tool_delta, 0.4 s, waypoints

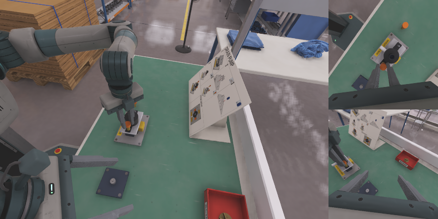R -81 404 103, 63 71 32, 46 0 -89, 110. L -106 485 344, 0 100 0, 78 0 63, 24. Base. Camera 590, 6 75 66, 100 -8 0

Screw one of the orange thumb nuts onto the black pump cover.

R500500500 L499500500500500509515 B500500500
